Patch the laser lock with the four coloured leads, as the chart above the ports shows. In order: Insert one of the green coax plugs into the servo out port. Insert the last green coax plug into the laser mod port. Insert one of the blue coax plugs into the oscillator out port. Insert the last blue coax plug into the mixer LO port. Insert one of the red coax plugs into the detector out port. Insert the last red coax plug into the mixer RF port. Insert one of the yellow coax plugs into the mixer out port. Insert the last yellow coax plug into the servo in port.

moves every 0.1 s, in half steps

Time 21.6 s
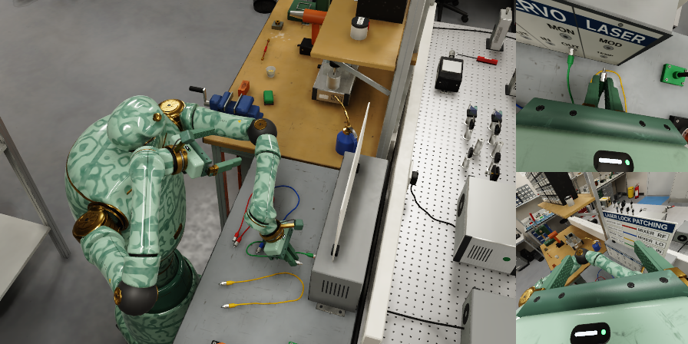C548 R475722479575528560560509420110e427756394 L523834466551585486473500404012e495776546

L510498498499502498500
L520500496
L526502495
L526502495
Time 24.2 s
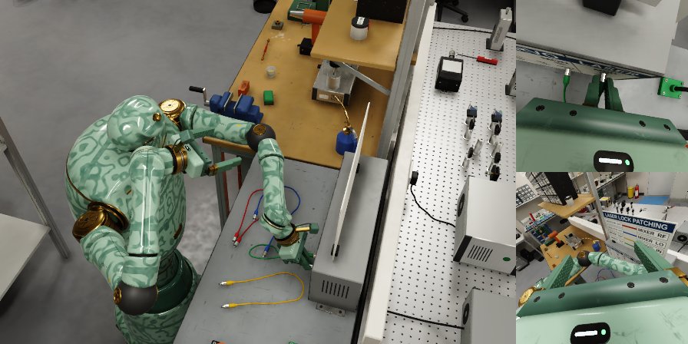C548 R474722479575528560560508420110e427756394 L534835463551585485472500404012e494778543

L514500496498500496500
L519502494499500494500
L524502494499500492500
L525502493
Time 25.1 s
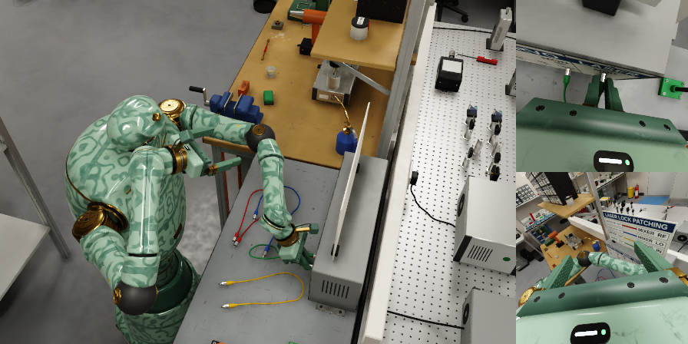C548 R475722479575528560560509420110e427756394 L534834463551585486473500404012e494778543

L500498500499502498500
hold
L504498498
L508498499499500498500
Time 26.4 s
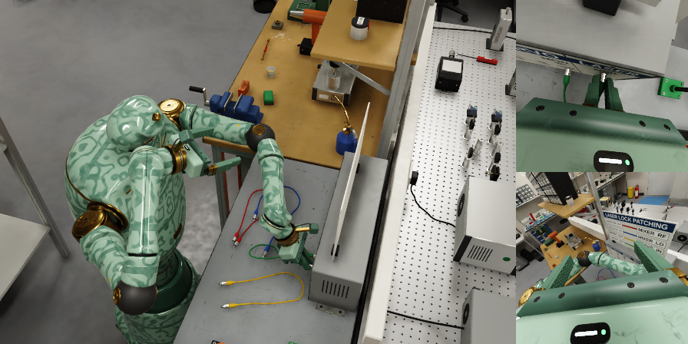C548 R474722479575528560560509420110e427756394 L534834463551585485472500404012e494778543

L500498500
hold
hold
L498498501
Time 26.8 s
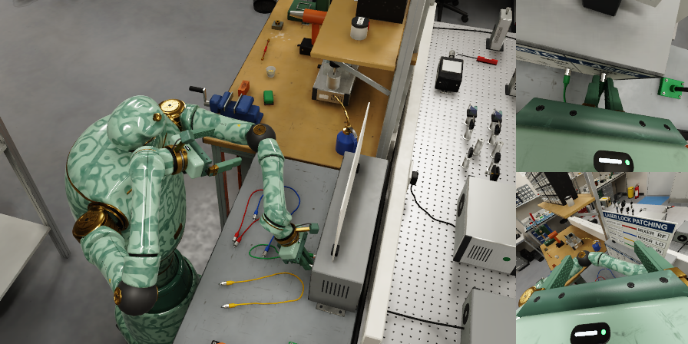C548 R475722479575528560560509420110e427756394 L534834463551585485472500404012e494778543

L496498502
hold
hold
L496498502500500500522
hold
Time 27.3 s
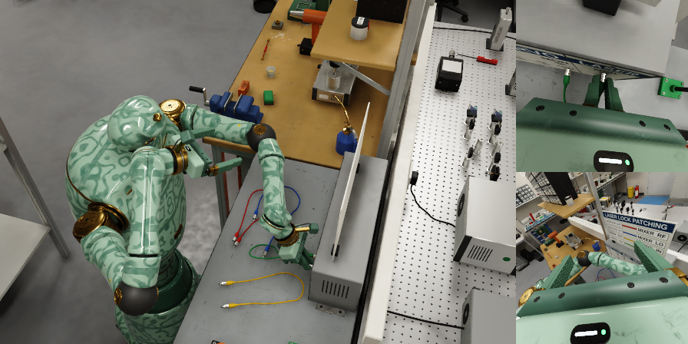C548 R475722479575528560560509420110e427756394 L534834463551585485472500404024e494778543

hold
hold
hold
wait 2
L493490503
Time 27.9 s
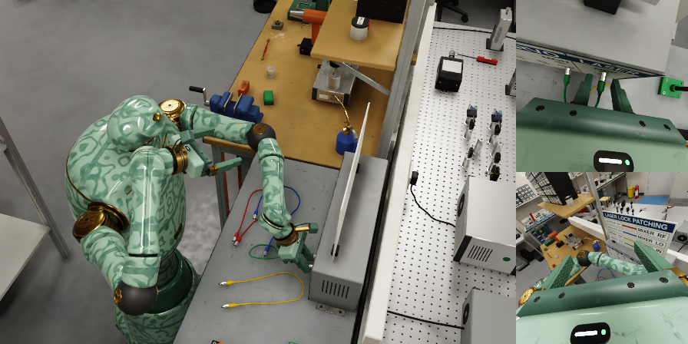C548 R475722479575528560560509420110e427756394 L533834464551585485472500404034e494778543

L484480507500502500500
L474474516500516500500
L468474523500530500500
L466480528498544501500
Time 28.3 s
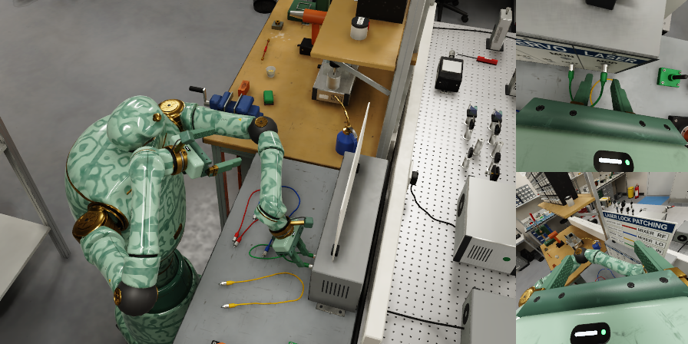C548 R475722479575528560560509420110e427756394 L529830467549585480462500407034e496775550

L467490530498554501500e515496579
L466500532498558501500e511502580
L466504537497560499500
L465508539497560499500
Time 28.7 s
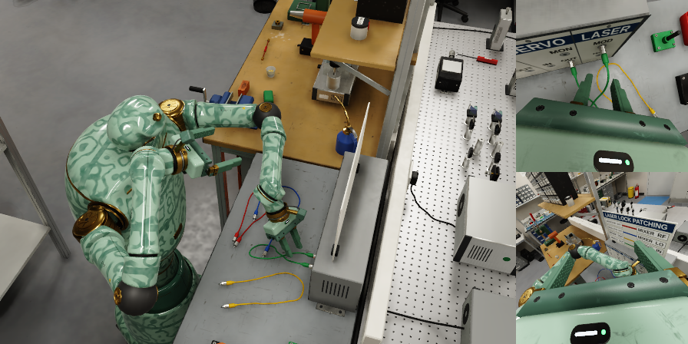C548 R475722479575528560560509420110e427756394 L522830473537585462429500430034e499775567

L466514541500560500500
L466518541500560500500
L466524541500560500500
L468526542498558501500
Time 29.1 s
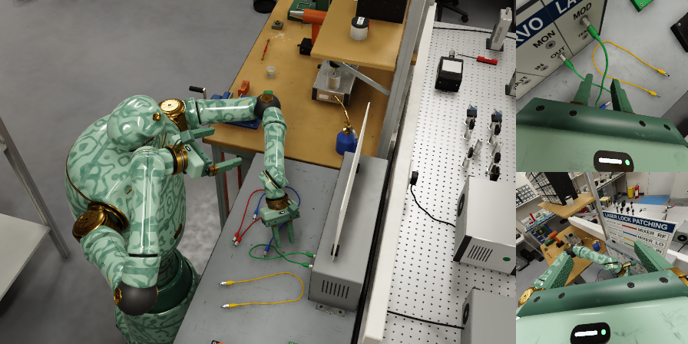C548 R475722479575528560560509420110e427756394 L515834482518585451406500467034e498779581

L468528542498558501500
L469530540500558500500
L470532537499558498500
L475532533499558498500
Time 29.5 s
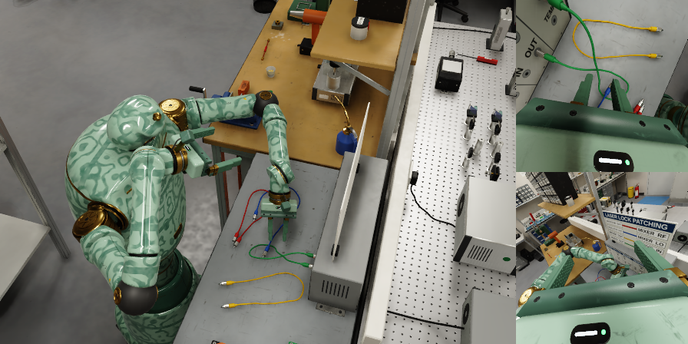C548 R475722479575528560560509420110e427756394 L508841490496585448400500508034e496784590

L478534529500556500500
L479534522500548500500
L481534517499538498500
L487530510499522498500
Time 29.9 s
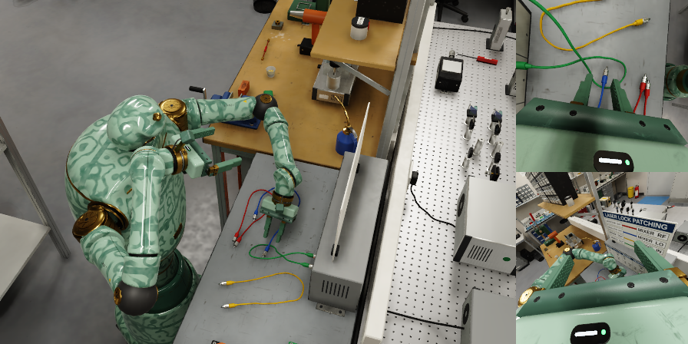C548 R475722479575528560560509420110e427756394 L504848495478586453409500542034e496788590

L493524503
L496512500
hold
L500500500
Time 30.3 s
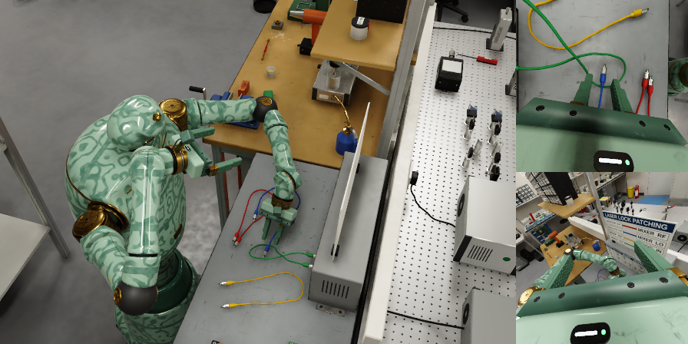C548 R475722479575528560560509420110e427756394 L503852496477586454411500545034e496790590

hold
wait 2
L496504495502498499488
L492510491505496498500
L488522488511492495500
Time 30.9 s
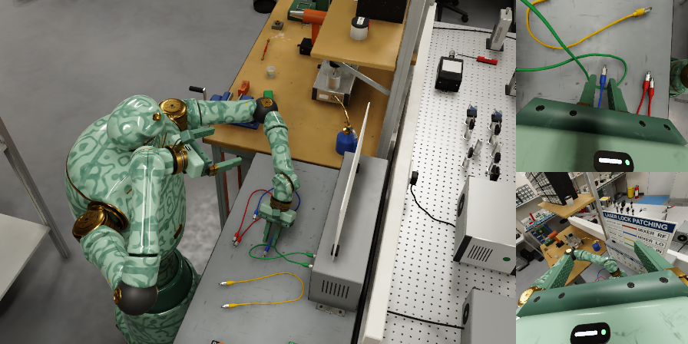C548 R475722479575528560560509420110e427756394 L502853495479587456410500543022e496790589

L485534487513490494500
L487538486509492496500
L492538491
L496528495
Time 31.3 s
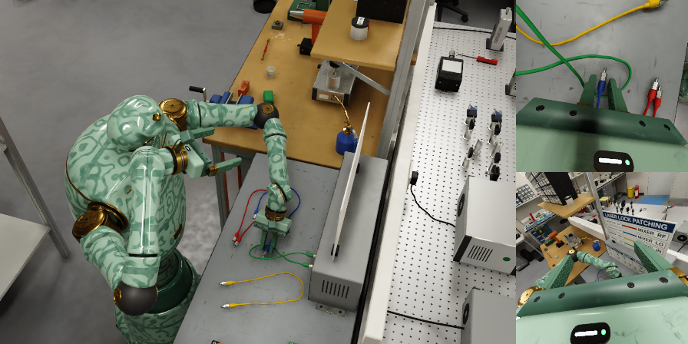C548 R475722479575528560560509420110e427756394 L500861492483590460408500539022e497792584

L497516499500500500500
L498508501
hold
L498506501
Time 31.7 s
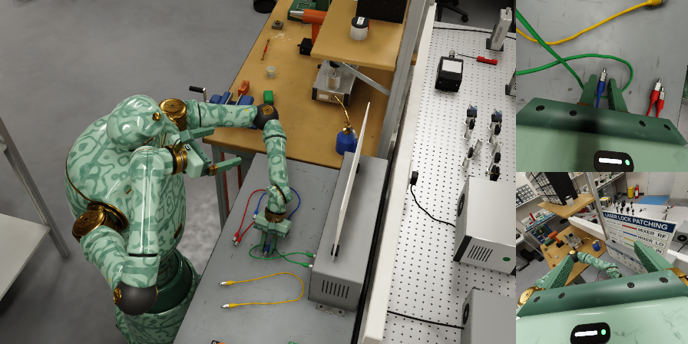C548 R474722479575528560560509420110e427756394 L500862492483590460408500539022e497793583

L498506501501500502478
hold
hold
hold
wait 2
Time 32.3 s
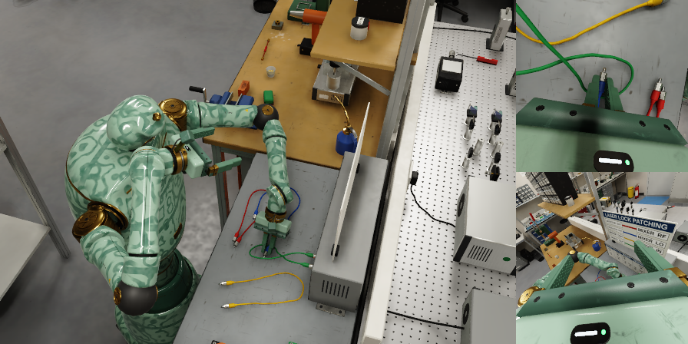C548 R475722479575528560560509420110e427756394 L500862492483590459408500539012e497793583

L491496504
L485482506
L484462514500492500500e500472520
L487448521500482500500
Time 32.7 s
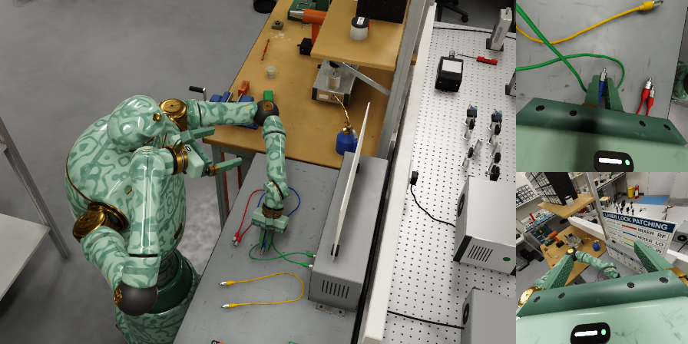C548 R475722479575528560560509420110e427756394 L498857494485590459406500535012e497790585

L501448526498464501500
L516456530495452502500
L531466535495444502500
L539474540494442501500
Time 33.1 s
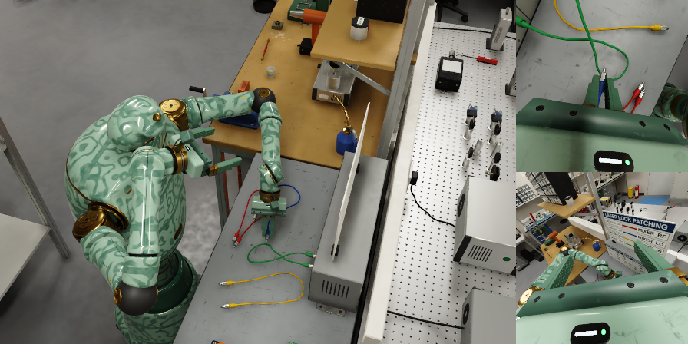C548 R475722479575528560560509420110e427756394 L502849501500588452400500500012e494786596

L545482543496442500500
L550486548496442500500
L556492554496440500500
L563496558495440498500
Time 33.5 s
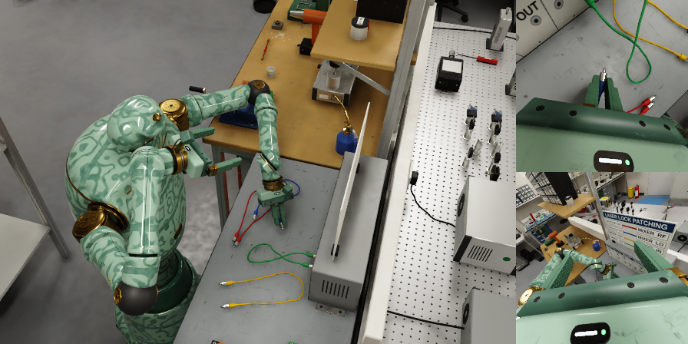C548 R475722479575528560560509420110e427756394 L512846510518586452407499463012e490786607

L563500560497442497500
L564502561497442497500
L564504561498442495500
L564506561498440495500
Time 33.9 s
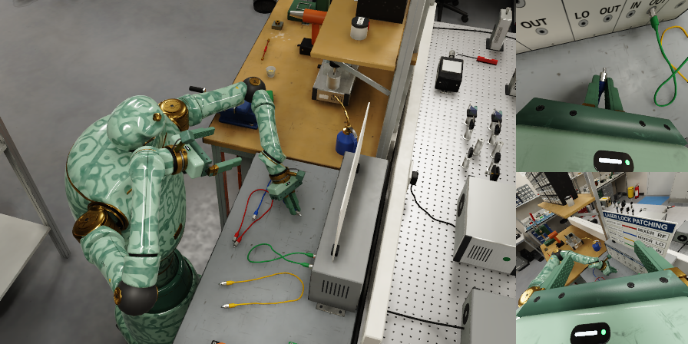C548 R475722479575528560560509420110e427756394 L527846524542583463434500425012e485787613

L561508558498442495500e496502506
L557510556498444495500
L554508548500452496500
L545510537501464497500
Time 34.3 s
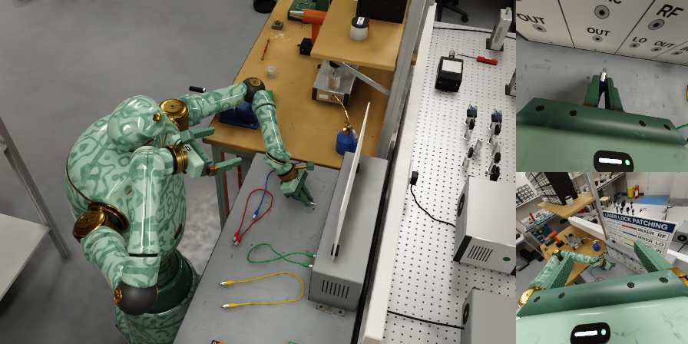C548 R475722479575528560560509420110e427756394 L539848535555581480466500406012e485789614

L536508521501478497500
L526506508
L513502501
hold
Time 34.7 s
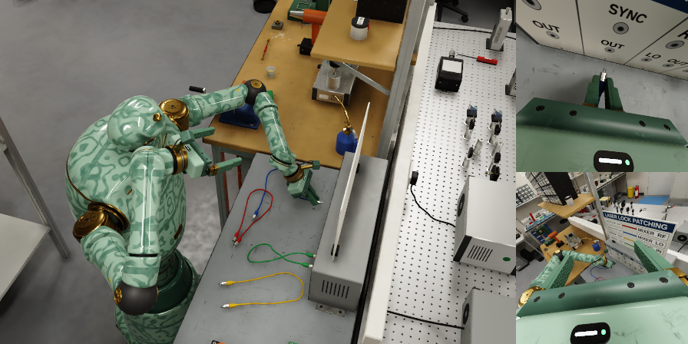C548 R475722479575528560560509420110e427756394 L544849537557580484472500404012e486789612

hold
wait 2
L505500498
L513500494499500503500
L520500491
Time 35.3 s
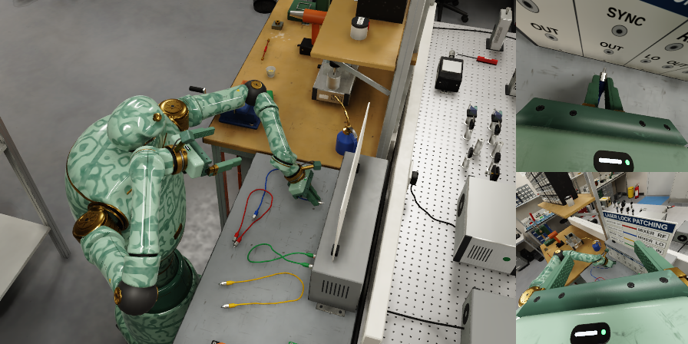C548 R475722479575528560560509420110e427756394 L545849536557581483472500404012e487790611

L524500490
L524502490
L523502492
L519500494
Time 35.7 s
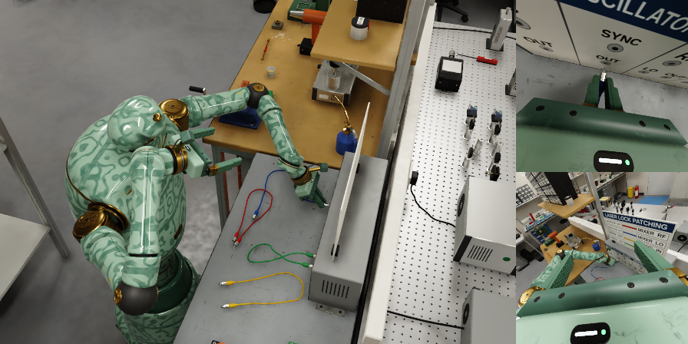C548 R475722479575528560560509420110e427756394 L550850534556581483472500404012e489790608

L515498495
L514498496499500498500
L515498495
L521500493498500496500
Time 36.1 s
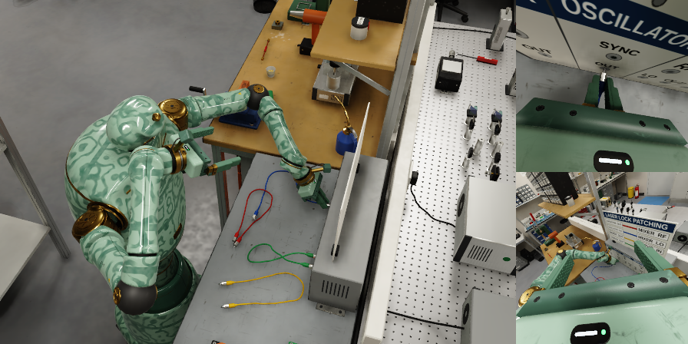C548 R474722480575528560560508420110e427756394 L552850534556581483472499404012e489791607

L524502494499500494500
L525504493
L529504492498500495500
L529504492498500495500
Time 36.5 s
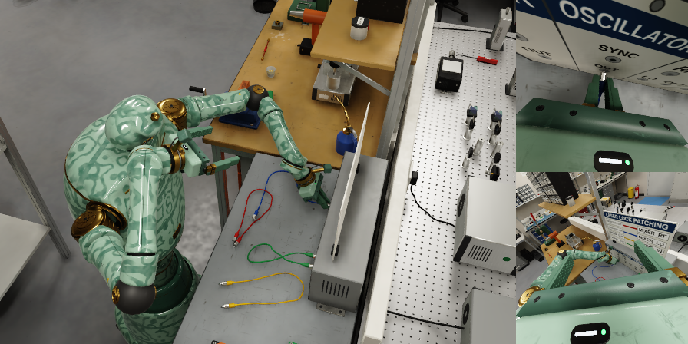C548 R473722480575528560560508420110e427756394 L553850533557580483473500404012e489791606

hold
hold
hold
L514502496499500498500
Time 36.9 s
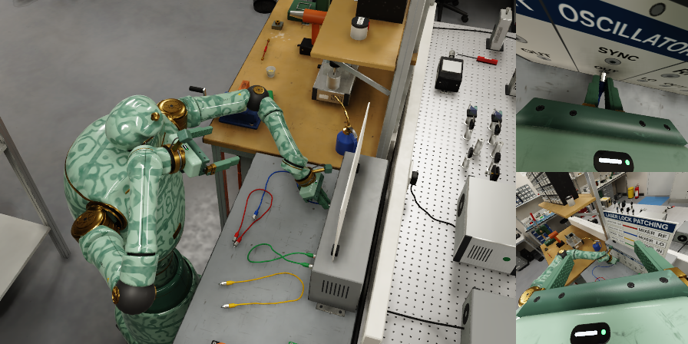C548 R473722480575528560560508420110e427756394 L553850533558580483473500404012e490791606

L504500500500502500500
L500500500500502500500
L500500500500500500500
hold
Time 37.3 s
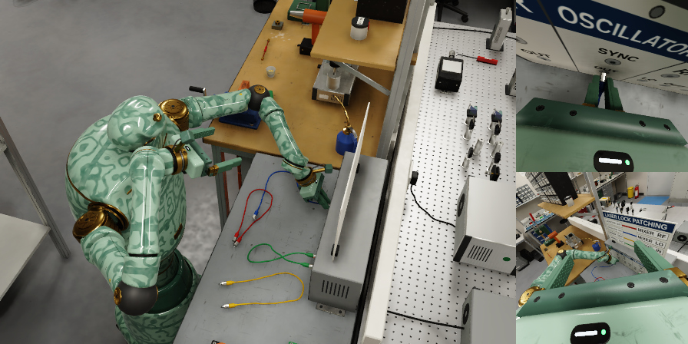C548 R475722479575528560560509420110e427756394 L553850533557581483472500404012e490791606

L502500499
L507502497499500498500
L514502496498500496500
L520504496498500495500
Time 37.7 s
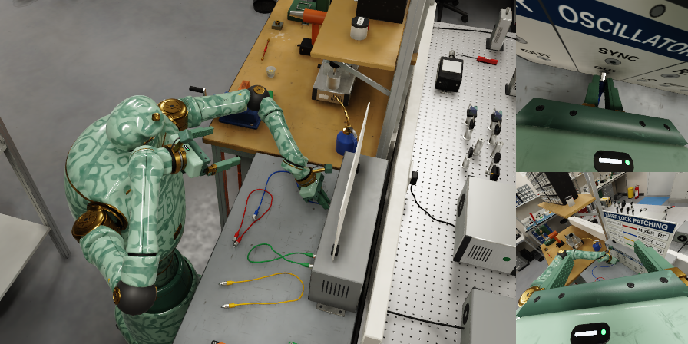C548 R474722480575528560560508420110e427756394 L553850533557580483472500404012e489791606

L524504494e503502492
Le505498491
L524504496
L524504496499500494500
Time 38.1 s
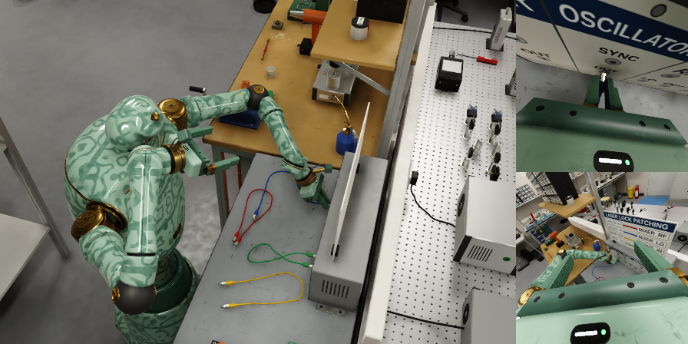C548 R473722480575528560560508420110e427756394 L553850533557580483472499404012e490791606

hold
hold
L514502498499500498500
L506500499501500502500
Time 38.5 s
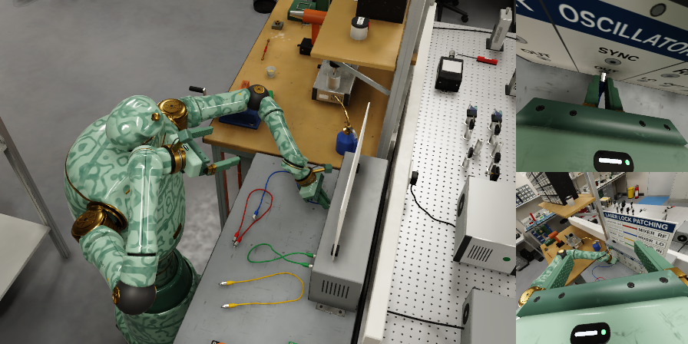C548 R474722480575528560560508420110e427756394 L553850533557580483472500404012e490790606

L502500499
L500500500
hold
L504500498
L507500497
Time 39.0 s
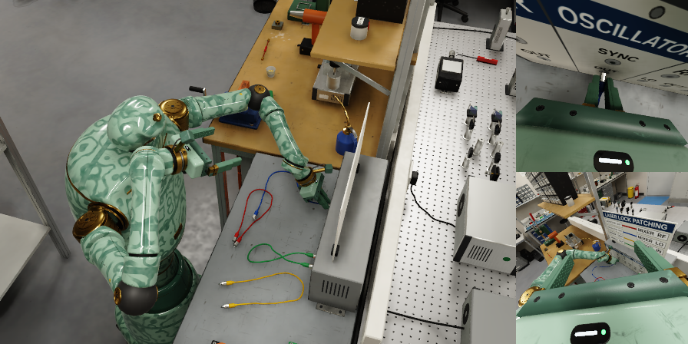C548 R475722479575528560560509420110e427756394 L553850533557581484472500404012e490790606

L514502496498500496500
L520504496498500495500
L524504494499500494500
L524504494499500494500
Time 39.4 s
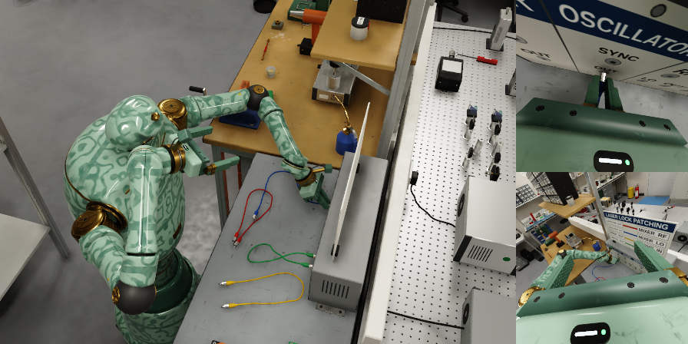C548 R473722480575528560560508420110e427756394 L553850533558580483473500404012e490791606

hold
hold
hold
L511502500500500500500
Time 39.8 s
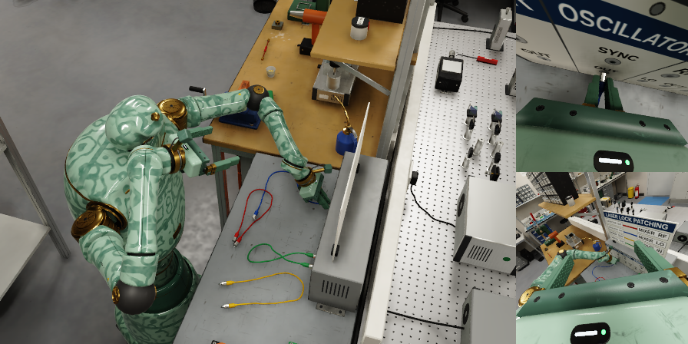C548 R473722480575528560560508420110e427756394 L553850533558580483473500404012e490791606

L501500502501500502500
L498500501
hold
hold
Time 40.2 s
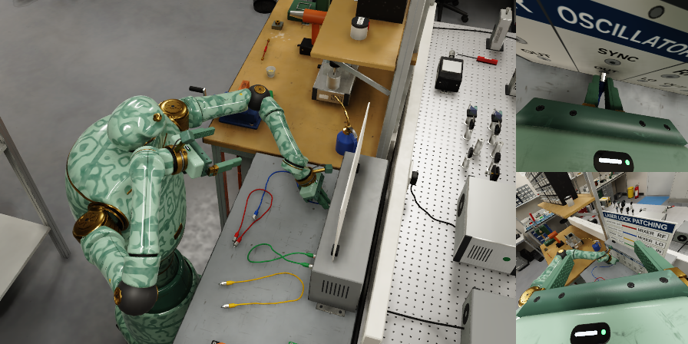C548 R475722479575528560560509420110e427756394 L553850533557580484473500404012e490790606

hold
hold
hold
L502500499500502504500
L504500498501502506500
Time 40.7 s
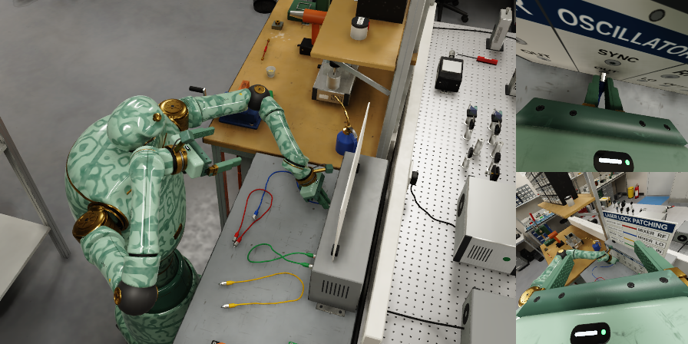C548 R474722479575528560560508420110e427756394 L553850533555582483472499404012e490790606

L507500497502500505500
L512502497502498504500
L514502496
L518504496499500498500
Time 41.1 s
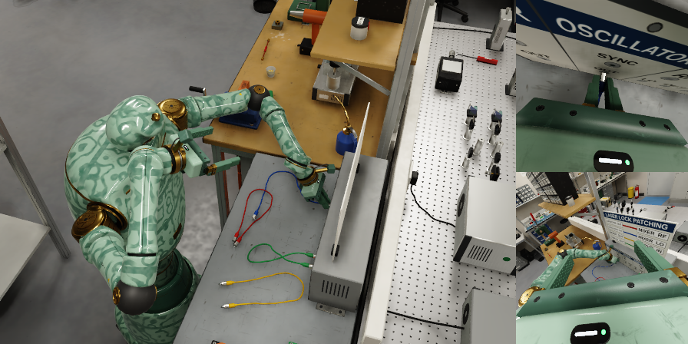C548 R474722480575528560560508420110e427756394 L553850533553583485473500404012e490790604

L520504496
L522506495498500496500
hold
hold
hold
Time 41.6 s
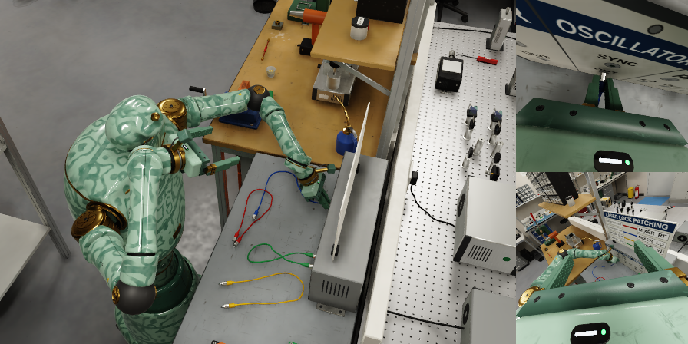C548 R473722480575528560560508420110e427756394 L554850533553583484473499404012e490790604

L512504497499500498500
L504500500500500500500
L500500500501500502500
L496500500
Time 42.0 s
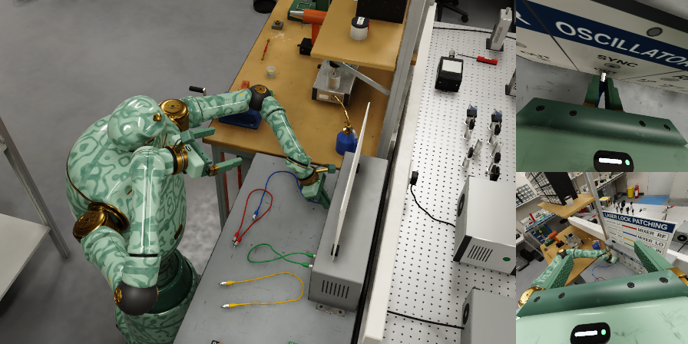C548 R475722479575528560560509420110e427756394 L554850533552584485472500404012e490789605

L496500500
hold
hold
L496500500501500502522
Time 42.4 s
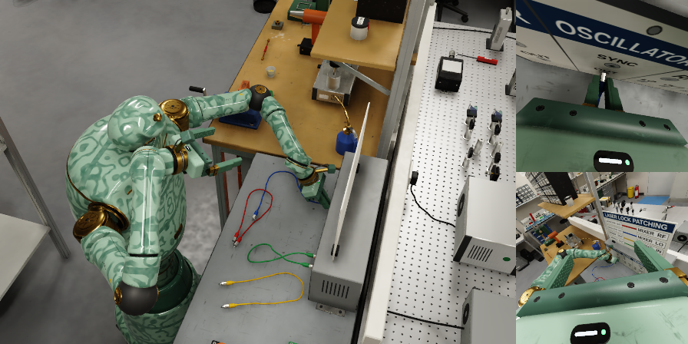C548 R475722479575528560560509420110e427756394 L554850533553584485472500404015e490790605

hold
hold
hold
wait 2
L493490503
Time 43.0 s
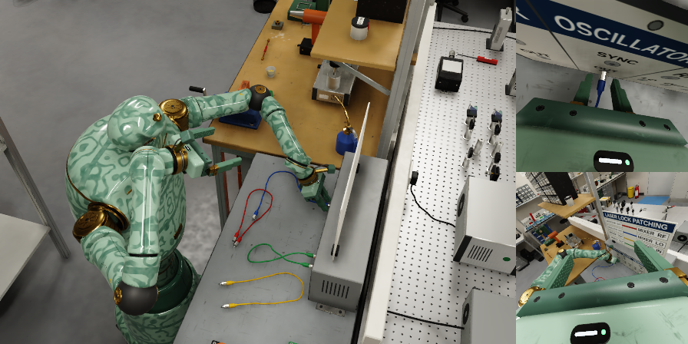C548 R475722479575528560560509420110e427756394 L553850533552584485473500404034e490789605

L485480505500502500500
L469470503500514500500
L455468498500526500500
L447470495500540500500e478480538
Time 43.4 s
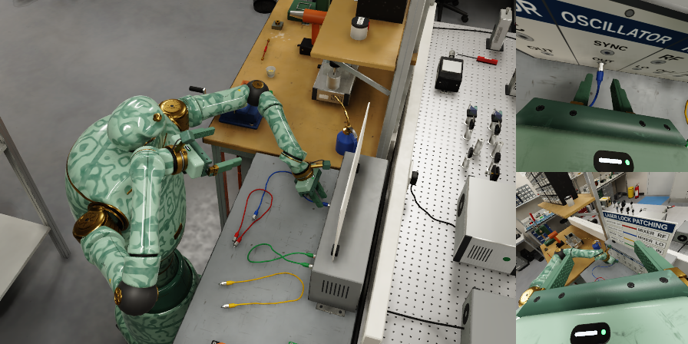C548 R475722479575528560560509420110e427756394 L547845534550584480464500407034e488787610

L441478491500552500500e476480539
L435484491500556500500e472490541
L431490491499556503500e474494535
L429494492499558503500
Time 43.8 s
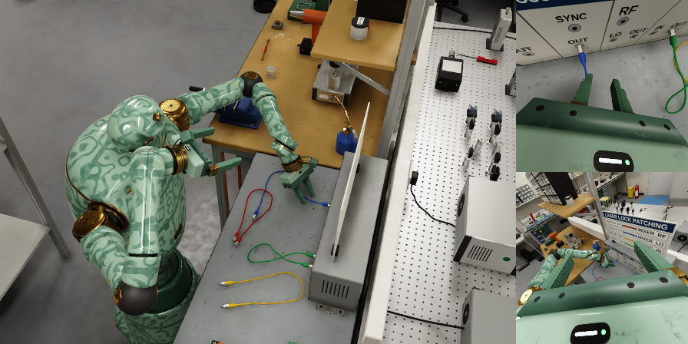C548 R475722479575528560560509420110e427756394 L534841532539585463431500427034e482784618

L426498495500558500500
L425500498500558500500
L424504501500556500500
L425510503500558500500
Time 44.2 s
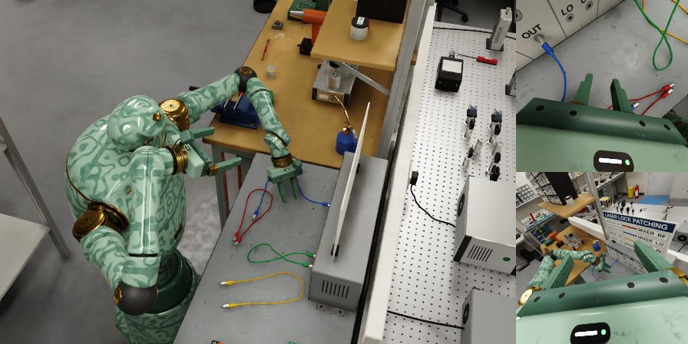C548 R475722479575528560560509420110e427756394 L518842531521585452408500461034e477784624

L425512504500558500500
L426516506501558502500
L431518506501556502500
L435520507500556500500
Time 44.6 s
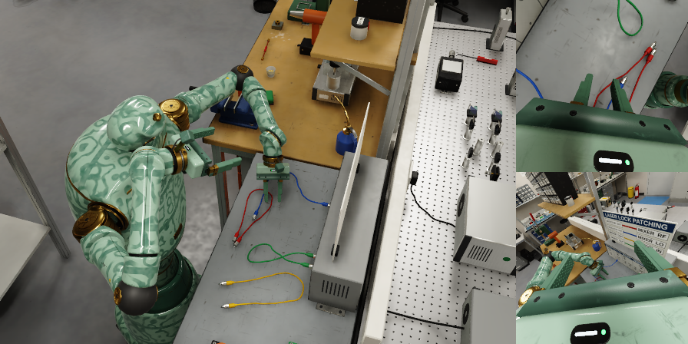C548 R475722479575528560560509420110e427756394 L503845533499586448400500502034e474785627

L442522508500552500500
L453524508500544500500
L460526504502534499500
L474524501502520499500
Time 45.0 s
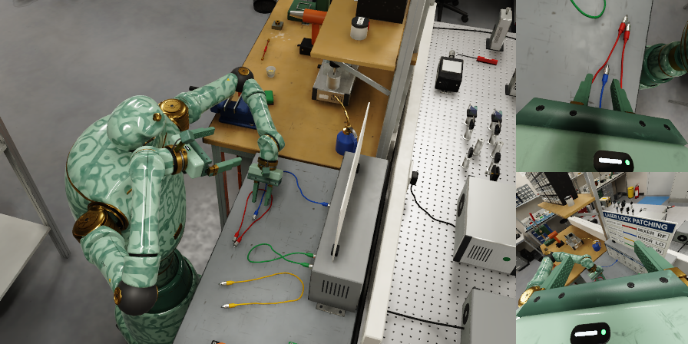C548 R475722479575528560560509420110e427756394 L493850534483586452406500534034e475787626

L486520498
L495512498e505498496
hold
hold
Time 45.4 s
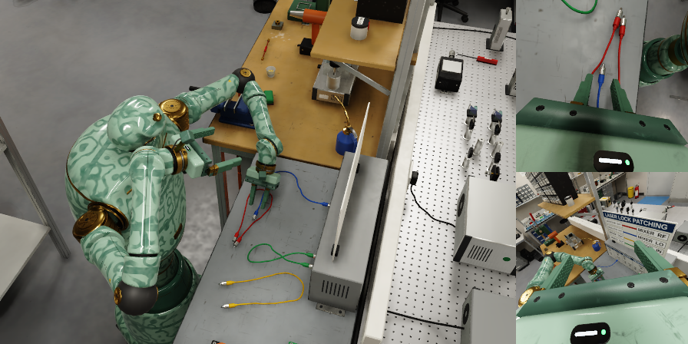C548 R475722479575528560560509420110e427756394 L491853534481586453407500537034e476787625

hold
hold
L498506496500498500487
L496512491
L494524485498496501500
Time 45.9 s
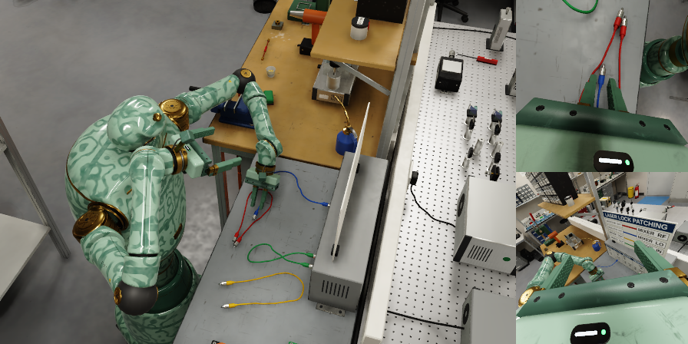C548 R475722479575528560560509420110e427756394 L491854533482586453407500536021e476787625

L495532485498494501500
L495534489500494500500
L496530495
L497520497
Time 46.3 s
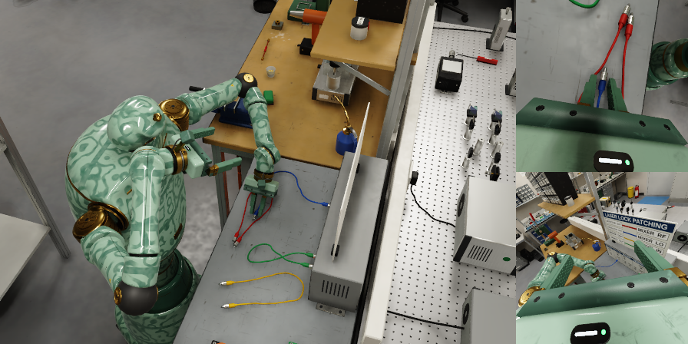C548 R475722479575528560560509420110e427756394 L490861530483586452405500533021e478790623

L499512498
hold
L498510501501500502479
hold
